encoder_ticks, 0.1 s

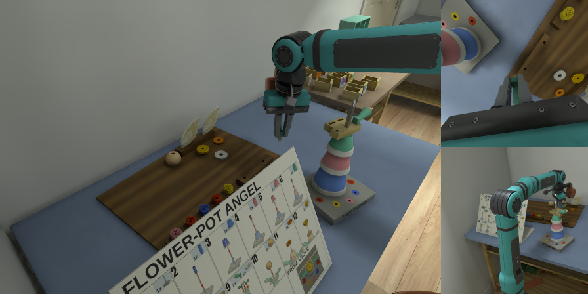R joints -2 2 102 0 75 40, 679 22 159, 2 0 -100, 61 79 1, 14. Base. Camera 309 607 586, 59 -56 -58, -68 -73 1
2023,2074,3203,2044,2902,2504,14,0,0,2048

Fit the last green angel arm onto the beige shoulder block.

2024,2057,3203,2047,2919,2377,9,0,0,2048
